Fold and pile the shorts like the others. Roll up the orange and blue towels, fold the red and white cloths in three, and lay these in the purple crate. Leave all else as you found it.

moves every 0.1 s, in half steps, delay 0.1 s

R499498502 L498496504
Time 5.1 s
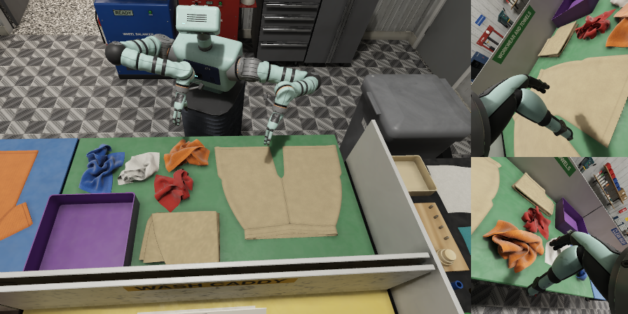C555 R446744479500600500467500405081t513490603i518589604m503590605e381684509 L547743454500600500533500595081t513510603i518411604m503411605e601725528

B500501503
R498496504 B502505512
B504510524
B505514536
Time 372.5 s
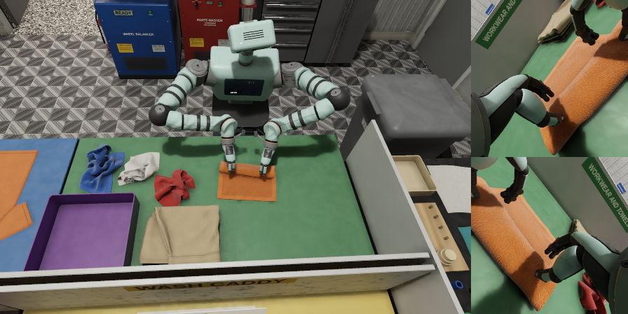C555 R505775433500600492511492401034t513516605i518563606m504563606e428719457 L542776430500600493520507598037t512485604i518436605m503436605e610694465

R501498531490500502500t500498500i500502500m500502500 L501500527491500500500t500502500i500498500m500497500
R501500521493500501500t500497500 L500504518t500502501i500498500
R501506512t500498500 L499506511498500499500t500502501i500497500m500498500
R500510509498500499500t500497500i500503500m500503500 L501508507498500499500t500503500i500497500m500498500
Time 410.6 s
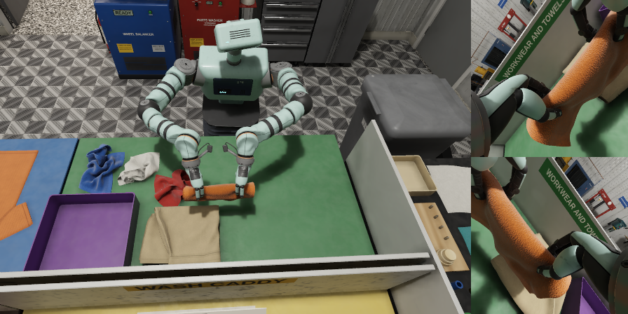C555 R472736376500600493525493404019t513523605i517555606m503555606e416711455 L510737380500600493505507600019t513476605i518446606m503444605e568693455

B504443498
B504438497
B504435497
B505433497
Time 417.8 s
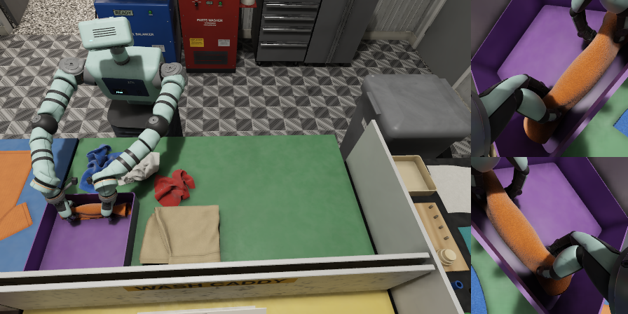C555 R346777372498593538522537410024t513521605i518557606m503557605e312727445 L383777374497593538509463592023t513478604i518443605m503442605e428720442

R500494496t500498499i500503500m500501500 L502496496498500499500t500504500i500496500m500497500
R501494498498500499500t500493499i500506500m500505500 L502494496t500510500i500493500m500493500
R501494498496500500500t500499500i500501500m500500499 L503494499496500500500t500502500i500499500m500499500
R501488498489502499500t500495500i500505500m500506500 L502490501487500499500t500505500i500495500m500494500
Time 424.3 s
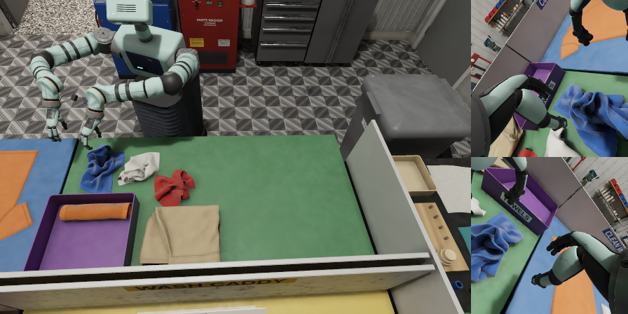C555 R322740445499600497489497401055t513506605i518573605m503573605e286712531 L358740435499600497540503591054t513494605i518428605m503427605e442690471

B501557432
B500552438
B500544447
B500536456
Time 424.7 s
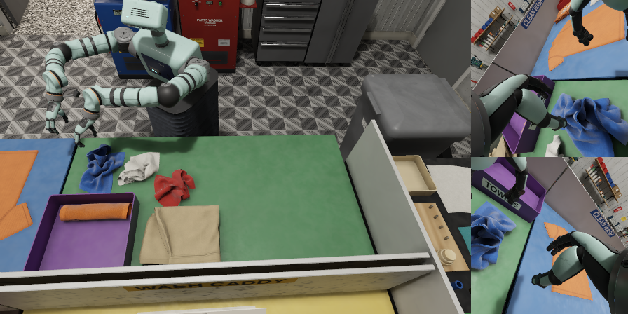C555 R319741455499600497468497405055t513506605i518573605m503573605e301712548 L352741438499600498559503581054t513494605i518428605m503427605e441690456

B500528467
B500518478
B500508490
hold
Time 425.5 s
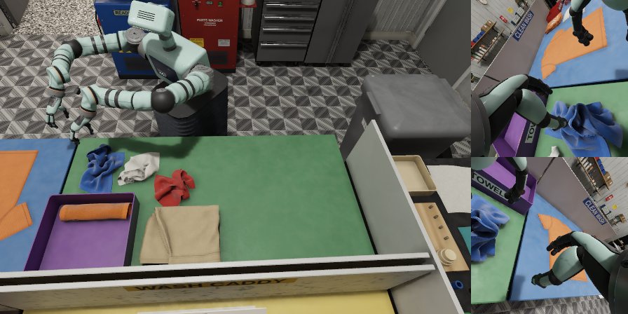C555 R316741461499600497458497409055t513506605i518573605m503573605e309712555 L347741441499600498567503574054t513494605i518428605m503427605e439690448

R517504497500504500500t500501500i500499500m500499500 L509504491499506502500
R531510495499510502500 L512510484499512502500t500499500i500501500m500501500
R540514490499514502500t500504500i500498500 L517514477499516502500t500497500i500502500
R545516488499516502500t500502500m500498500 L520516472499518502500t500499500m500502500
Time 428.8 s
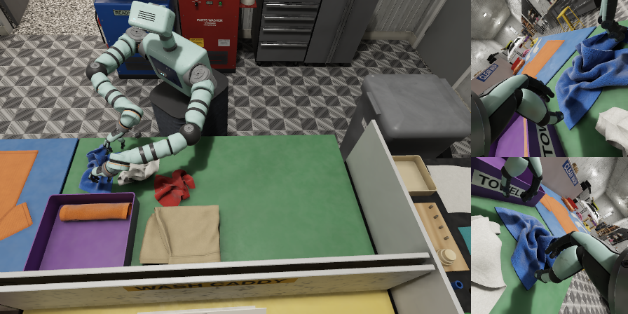C555 R372767446489599495411488457036t513515605i518564606m503564605e349714515 L369767404487599500599513500032t513483604i518438605m503438605e462724437

R500512504 L500512504
R500522504 L500522504
R500528504 L500528504
R500534504 L500534504e489516504
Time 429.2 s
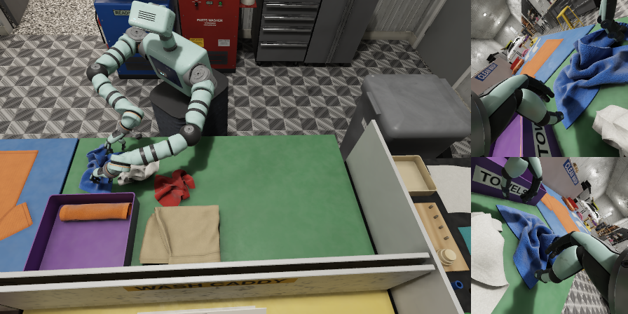C555 R373770446489599495411488457036t513515605i518564606m503564605e350716514 L369770404487599500599513500032t513483604i518438605m503438605e462725437

R500536504 L500536504
R500536504 L500536504
R500536504 L500536504
R499530502 L500532504
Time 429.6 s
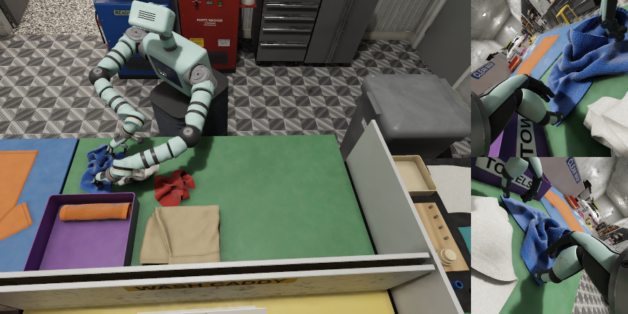C555 R373779446489599495411488457036t513515605i518564606m503564605e350722514 L369779404487599500599513500032t513483604i518438605m503438605e461729437

R499526502 L500524504
R500516504 L500516504
R500506504
Rt500502500i500498500m500499500 Lt500499500i500501500m500501500
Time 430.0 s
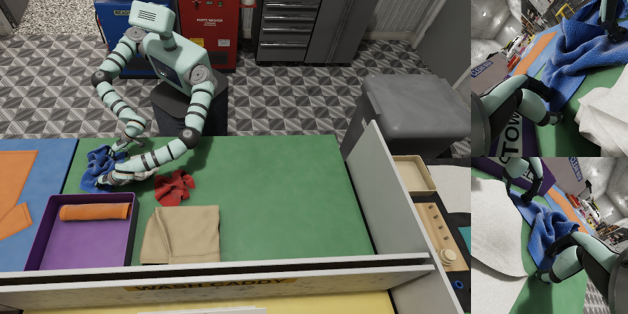C555 R373784446489599495411488457036t513516605i518564606m503564605e351725514 L369784404487599500599513500032t513482604i518438605m503438605e460732438

R497504501t499505499i500495499m500497499 L496506503t501496500i500504500m500502500
R496504500499500502500t500509499i500493499m500496499 L495506502501500503500t502492499i500506499m500503499
R494504499498500504500t500511498i500493499m500496499 L495506502500500504500t502490499i500506499m500504499
R494502499497500505500t500509498i500495499m500497499 L495506502500500504500t501493499
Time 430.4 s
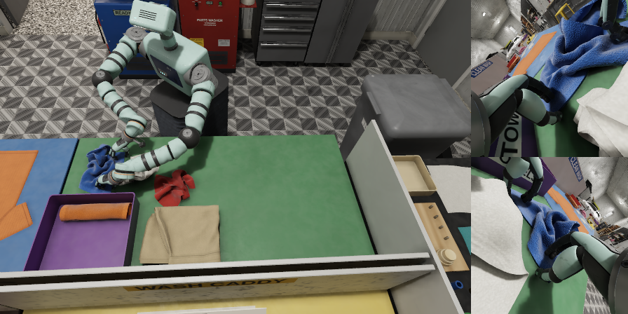C555 R373785447489599495411488457028t513519604i518559605m503561605e351726515 L369784405486599500599514500027t512480604i518442605m503440605e459733438

R494502499t500507499i500496499m500497500 L496504503500500504500t501493499i500504499m500503499
R496500500498500504500i500497499m500497500 L496504503500500504500i500504499m500503499
R496498503497500505500t500503500i500497500 L496502503499500506500m500503500
R495498502497500505500t500503500i500497500m500497500 L496502503499500506500t500498500
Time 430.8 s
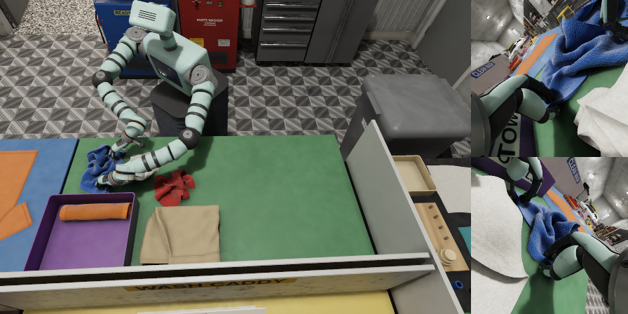C555 R372785446486599494411485457014t513529602i517553604m503557604e352726514 L368785405483599500599517500013t513471602i518447604m504444604e460734438

R496498500497500505500i500497500m500497500 L496502503499500506500t500498500i500502500m500502500
R497498501497500505500t500503500i500497500m500497500 Lt500498500i500503500m500502500
R496498503i500497500m500497500 L496500503
R496498500496500503500t500503500 L496500505t500498500i500503500m500502500
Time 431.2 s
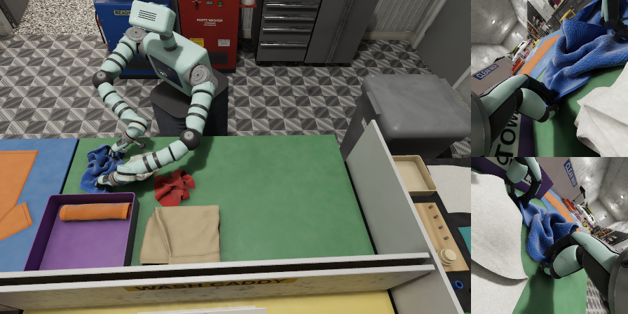C555 R371785446482598492412481457008t514532602i517550604m503554604e352726514 L367785405479598500598521500007t514468602i518449604m504447604e461736439

R496498500t500503499i500497499m500497500 L496500505
Rt500504499i500496499 L496502503t500497499i500503499m500502500
R495498502m500497500 Lt500496499
Rt500504499 Li500503499
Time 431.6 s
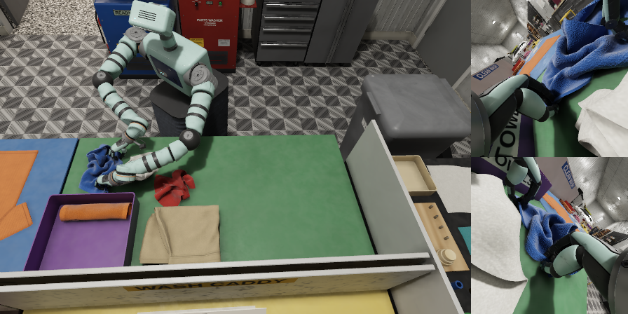C555 R370785445481598490412479457005t514533602i518549604m503552604e352726514 L366785405479598500598521500006t513468602i518450604m504449604e460736439

Rt500505499i500496499 Lm500501500
R499500502m500498499
Ri500495499
Rt500506498m500497499
hold
hold
Ri499495498
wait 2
R497484501 L496488505
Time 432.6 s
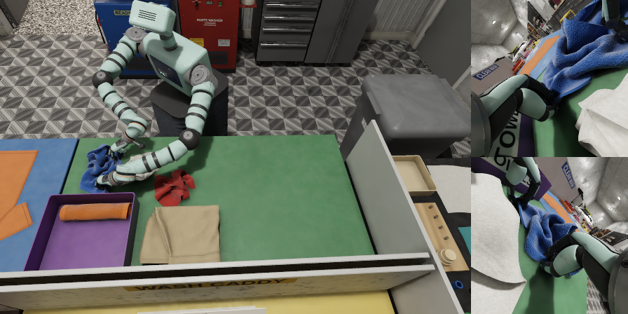C555 R370785445481598490412479457004t514533603i517548605m503550605e352726514 L366785405479598500598521500004t513467602i518451604m504450604e460736439

R496470503 L493474506
R496458503 L492460507m500501500
R496454505 L494454513i499503499
R493450506 L496452514
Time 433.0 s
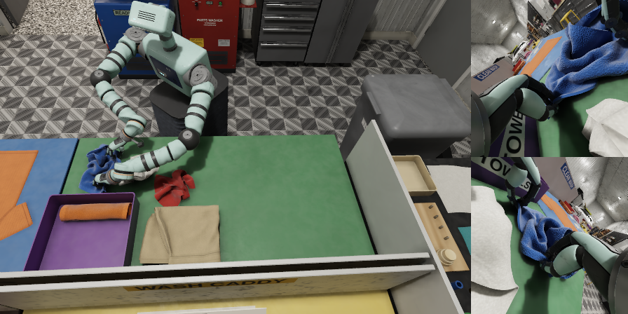C555 R369780445481598490412479457004t514533603i517548605m503550605e351723514 L365781405479598500598521500004t513467602i518451604m504450604e460733438

R489448504 L494450513t500496499
R488448501500498500500 L495450511500498500500e497470496
R486448502500496500500 L497448512500496500500
R481446502500492500500 L500444513499490502500m500501500
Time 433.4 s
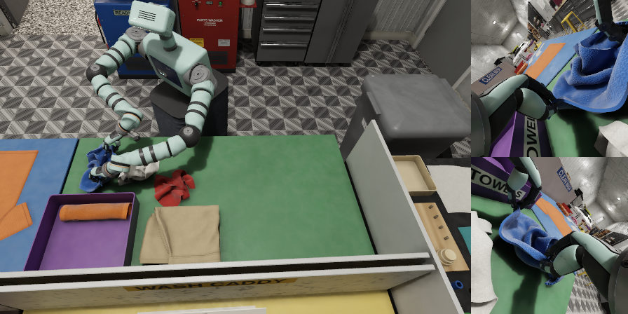C555 R368771445481598490412479457004t514533603i517548605m503550605e348717515 L364772407479598500598521500003t513467602i517451604m504451604e461727437

R476444504501486503500 L505442518497482501500i500504499
R469442505499484502500 L510440520496480500500
R462444506499484502500 L512438521497478501500t501496499
R456444508499484502500 L514438522498478499500
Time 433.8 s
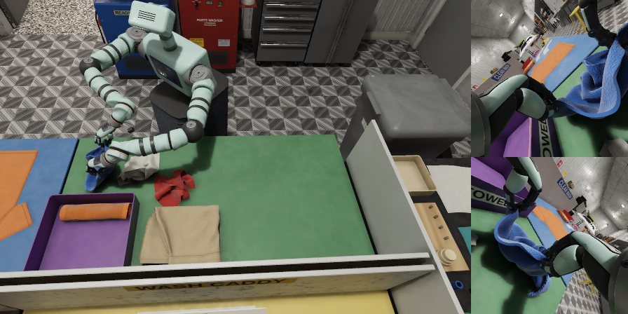C555 R362758445482598489417478449004t514533603i517548605m503550605e341710519 L364759410479598495597522511003t513467602i517452604m504452604e466717436

R452442508499482502500 L518438522498478499500
R450442507499482502500 L520436523497476501500
R449442509499482502500 L519434525496476500500m500501500
R449440509497482501500 L519434525496476500500
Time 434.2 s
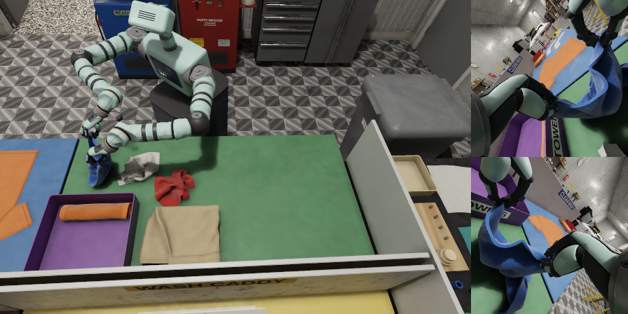C555 R352746446482597486425477438004t514533603i517548605m503550605e331706526 L368745414480597490594522527002t512467603i517452604m504452604e472706437

R451438510497482501500 L518432524497474501500t501495499e506454510
R456438513499482502500 L513432524498474499500
R463436513498482504500 L511430523498476499500
R472434513498482504500 L506430520496478503500i500505499
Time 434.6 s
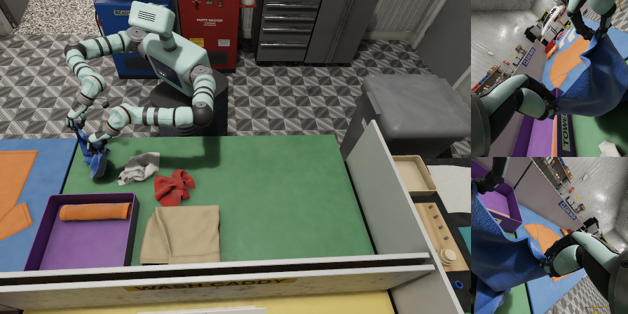C555 R341733447483597482435476429004t515533603i517548605m503550604e323703535 L372731418482597483587524544002t512466603i517452604m504452604e475696439

R481434513498482504500 L501430521494482504500t502495498m500501500
R488432512495486506500 L501430521493488506500m500502500
R493430514493490510500 L502432519493492510500t502494498i500505499
R495430515492492512500 L501432516493492510500
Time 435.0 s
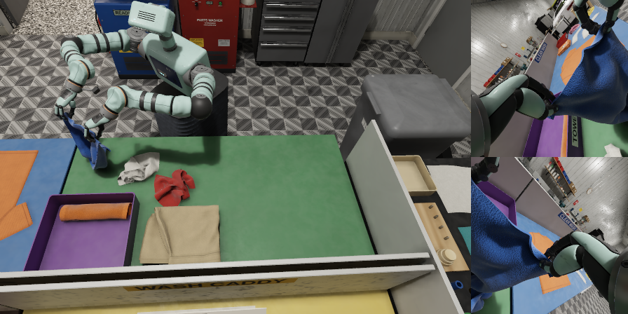C555 R336719449482596478445472421004t515533603i517548605m503550604e319698541 L373716422482596477579528554002t512467603i518452604m504452604e474688442

R495432515492492512500 L500432518493492510500
R494432517493492510500 L499432517493494510500t502493498i499505498m500502499
R495434520493492510500 L499434517493494510500
R496434518493492510500 L499436517493492510500
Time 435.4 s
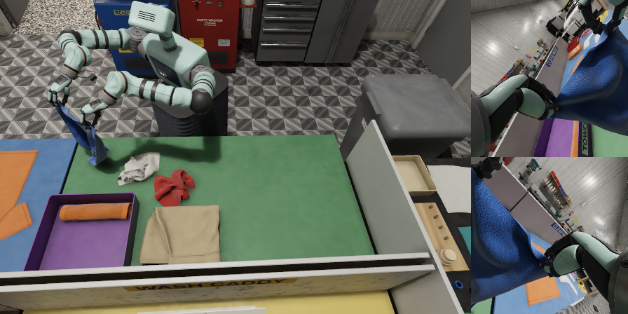C555 R335706452477593472452464420003t515533603i517549605m503550604e319693545 L373703425476593472574536557001t512467603i518453605m504453604e474683444

R498434519493492510500e499476517 L499436515492492507500e491472514
R498436519493492510500 L500438513492494507500
R498438519493492510500 L499440515493494510500
R499440517496492509500 L499444515494494508500i500506498
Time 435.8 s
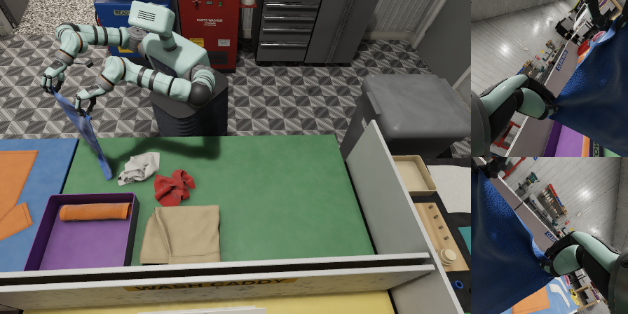C555 R333690455471589465461456419003t515533603i517549605m503549604e318688549 L372688428471589465568545559001t511466603i517453605m504453604e473677447

R499442517496492509500 L499446513494494508500
R499444517494494508500 L499448511494494508500
R500448518495494506500 L499450511495494506500t502493498
R501452516495494506500 L499454511495496506500
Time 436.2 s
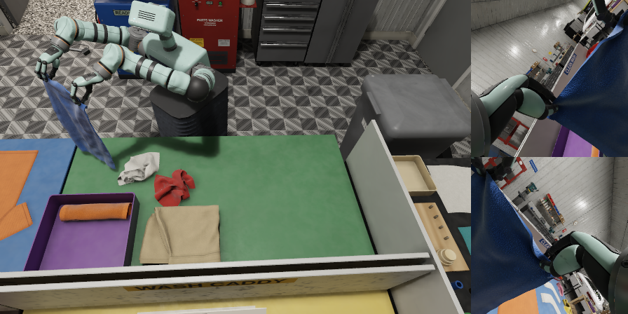C555 R333677459467586460469450419003t515533603i517549605m503549604e319684552 L371677430468586460562552559001t511466603i518453605m504453604e471673449

R499454515495496506500 L499458511495496506500
R500458513497496507500 L500462509497496507500
R501464512497496505500 L498466508497496505500
R501476507 L500478504
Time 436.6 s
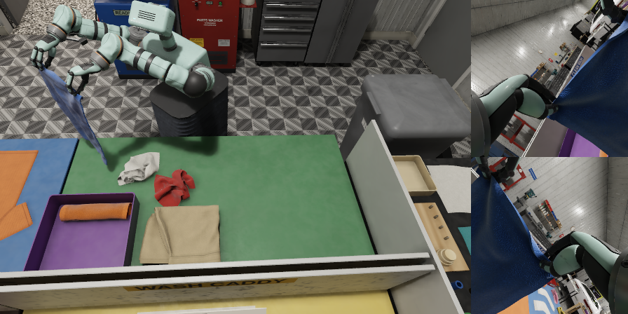C555 R332668461465583456474446419003t515533603i517549605m503549604e319681554 L371668431465583456557556560001t511466603i518452605m504453604e469670451

hold
hold
hold
R503498504
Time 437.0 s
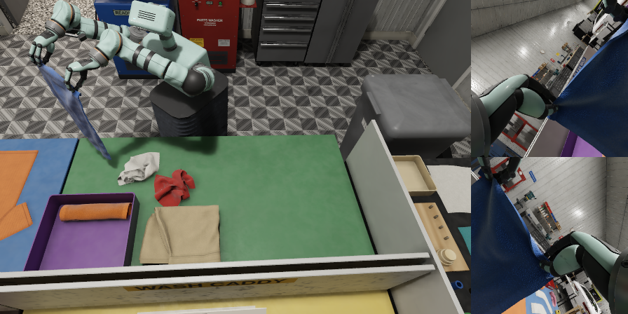C555 R332665462465582455476446420003t515533603i517549605m503549604e320680554 L371665432465582455556557560001t511466603i518452605m504453604e468669452

hold
hold
hold
hold
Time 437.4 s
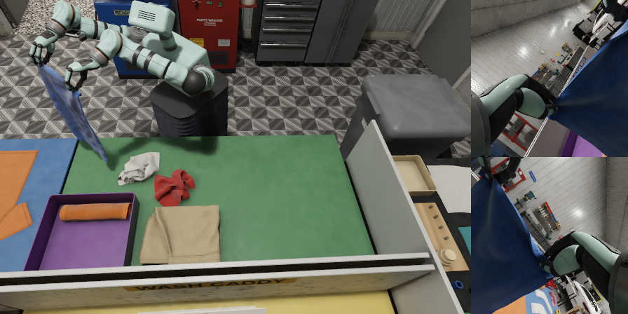C555 R332665462465582455476446420003t515533603i517549605m503549604e319680554 L371665432465582455556557560001t511466603i518452605m504453604e468669452

hold
hold
hold
hold
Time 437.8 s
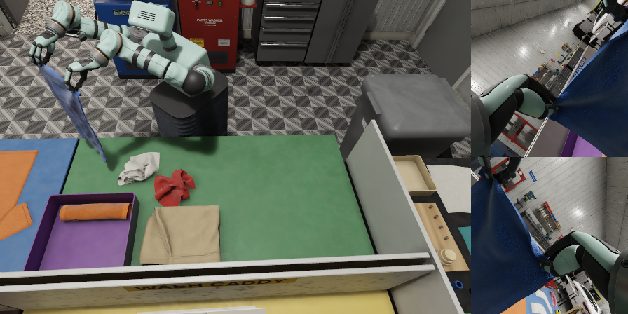C555 R332665462465582455476446420003t515533603i517549605m503549604e319680554 L371665432465582455556557560001t511466603i518452605m504453604e468669452

hold
hold
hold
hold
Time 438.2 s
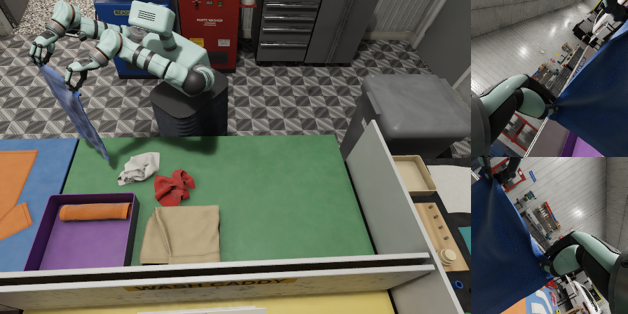C555 R332665462465582455476446420003t515533603i517549605m503549604e319680554 L371665432465582455556557560001t511466603i518452605m504453604e468669452

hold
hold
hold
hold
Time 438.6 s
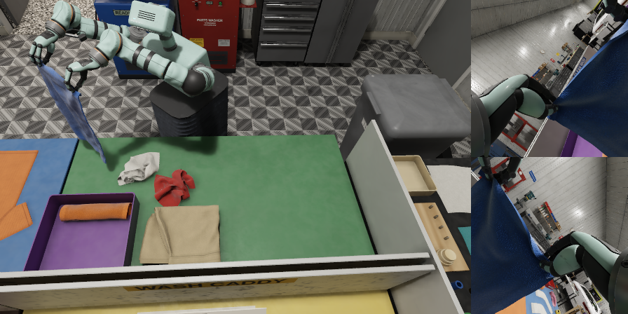C555 R332665462465582455476446420003t515533603i517549605m503549604e319680554 L371665432465582455556557560001t511466603i518452605m504453604e468669452

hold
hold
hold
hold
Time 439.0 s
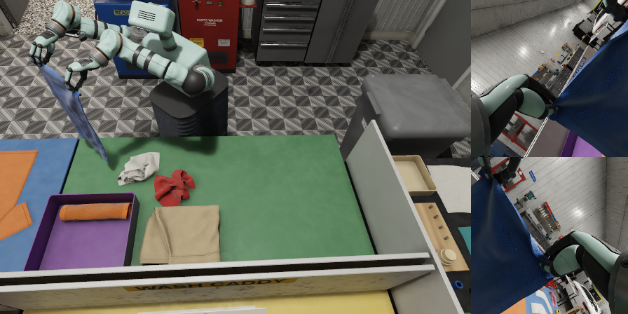C555 R332665462465582455476446420003t515533603i517549605m503549604e319680554 L371665432465582455556557560001t511466603i518452605m504453604e468669452

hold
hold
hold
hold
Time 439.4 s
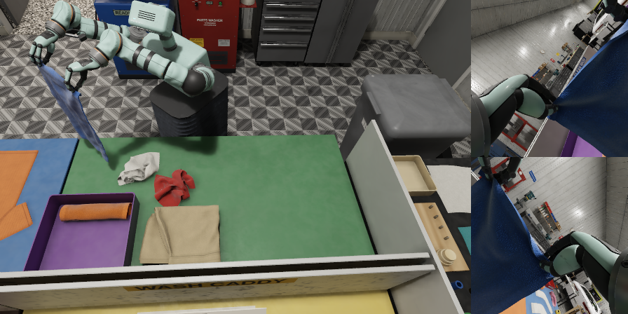C555 R332665462465582455476446420003t515533603i517549605m503549604e319680554 L371665432465582455556557560001t511466603i518452605m504453604e468669452

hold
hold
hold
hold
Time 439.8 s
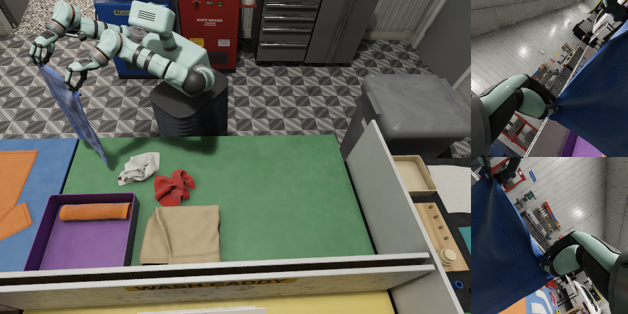C555 R332665462465582455476446420003t515533603i517549605m503549604e319680554 L371665432465582455556557560001t511466603i518452605m504453604e468669452

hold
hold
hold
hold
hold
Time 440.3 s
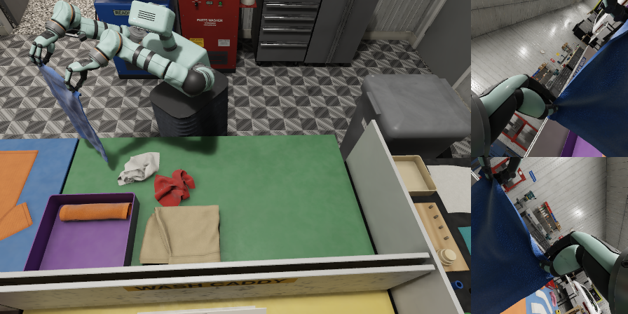C555 R332665462465582455476446420003t515533603i517549605m503549604e319680554 L371665432465582455556557560001t511466603i518452605m504453604e468669452

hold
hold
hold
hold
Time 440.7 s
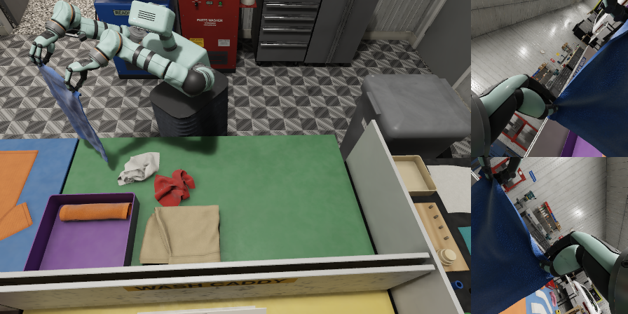C555 R332665462465582455476446420003t515533603i517549605m503549604e319680554 L371665432465582455556557560001t511466603i518452605m504453604e468669452

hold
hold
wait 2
R501482503 L501482503
R501468503 L501468503
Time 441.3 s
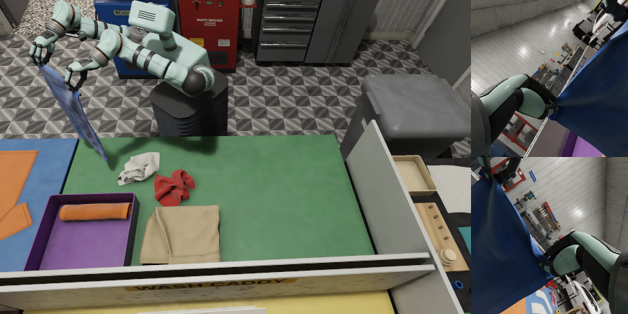C555 R332665462465582455476446420003t515533603i517549605m503549604e319680554 L371665432465582455556557560001t511466603i518452605m504453604e468669452

R503462504 L503462504
R503464504 L503464504
R503478504 L503478504
R501490503 L501490503
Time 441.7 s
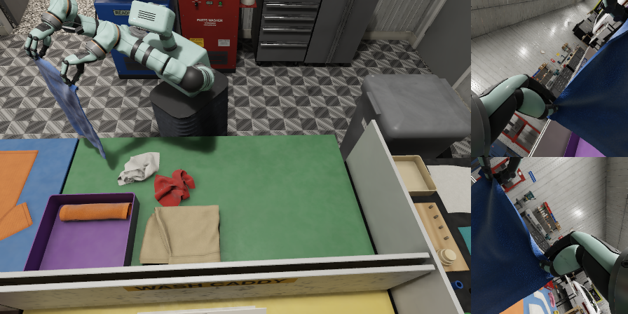C555 R332658462465582455476446420003t515533603i517549605m503549604e322677553 L371658432465582455556557560001t511466603i518452605m504453604e466667453

hold
hold
hold
B499502503
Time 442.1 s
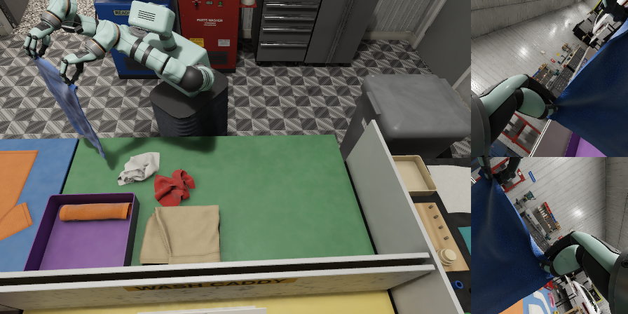C555 R332658462465582455476446420003t515533603i517549605m503549604e322677553 L371658432465582455556557560001t511466603i518452605m504453604e466667453

B495508510
B489516521
B482524533
B476531544
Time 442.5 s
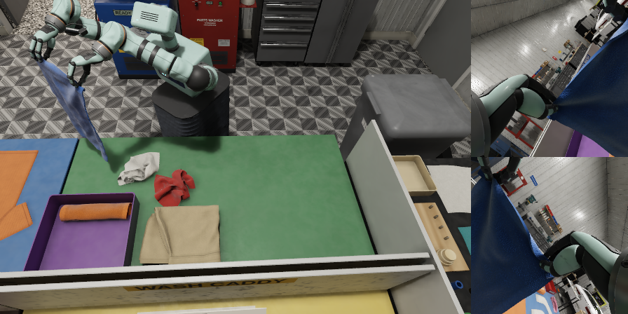C555 R341658457467582454479446419003t515533603i517549605m503549604e327677549 L381658429467582453554557563001t511466603i518453605m504453604e474667454

B472537553
R509496504499500502500 B468543560
R501498503 B464547566
B461550571
